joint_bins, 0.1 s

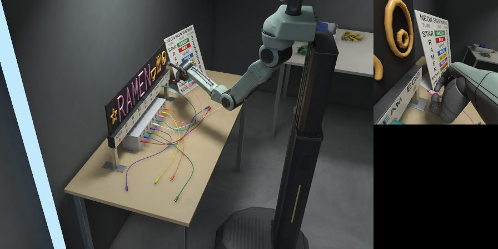R joints 38 27 79 -28 -68 77, 606 -496 1009, 43 -14 -89, -25 -97 3, 0, tips 23 42 129, 25 66 131, 9 54 76, -14 52 68. Torso joints 774. Base. Camera 230 1709 2305, 11 -80 -59, -99 -14 0

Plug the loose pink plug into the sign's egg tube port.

128 128 128 128 128 128 1 128 128 128 128 128 128 128 128 129 128 127 129 128 128 128 128
